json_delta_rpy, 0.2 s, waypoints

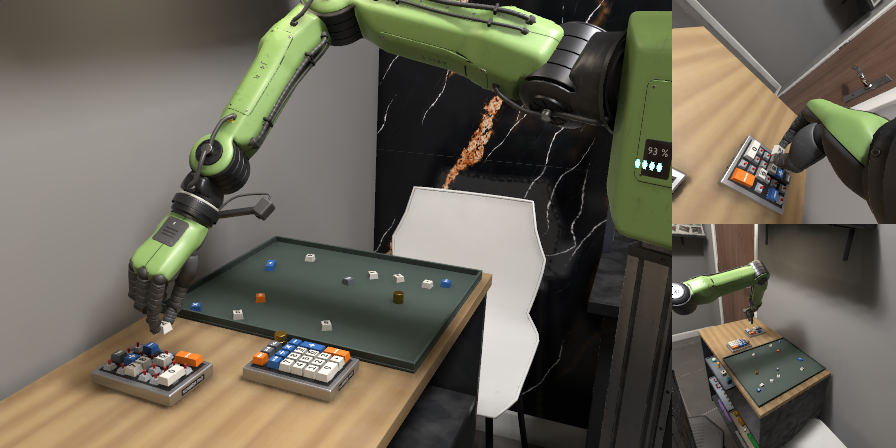R 506 -455 103, 11 -17 -98, 91 42 2, 3, tips 15 33 125, 15 59 126, 6 44 68, -10 41 60. Base. Camera 830 326 500, -59 -75 -31, -79 62 1

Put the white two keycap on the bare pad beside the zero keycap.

{"arm": {"position": {"x": 1.1, "y": -0.2, "z": -27.8}, "rotation": {"roll": 0.1, "pitch": -0.2, "yaw": 0.1}, "grip": 0.00, "thumb": {"thumb_x": 0.9, "thumb_y": 5.6, "thumb_z": -1.8}, "index": {"index_x": 1.1, "index_y": -6.1, "index_z": -1.6}, "middle": {"middle_x": 0.0, "middle_y": -0.1, "middle_z": 0.0}, "ring": {"ring_x": 0.0, "ring_y": 0.0, "ring_z": 0.1}}}
